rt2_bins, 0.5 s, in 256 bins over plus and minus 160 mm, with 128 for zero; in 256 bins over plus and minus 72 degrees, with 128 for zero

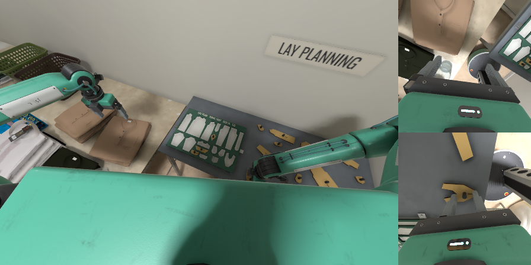R 293 -256 29, 0 0 -100, -98 17 0, 40. L 486 438 249, 0 0 -100, 0 -100 0, 110. Base. Camera 123 6 746, 52 4 -86, 7 -100 0

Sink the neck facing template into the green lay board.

0 128 128 122 128 128 128 163 128 128 128 128 128 128 0 128 128 128
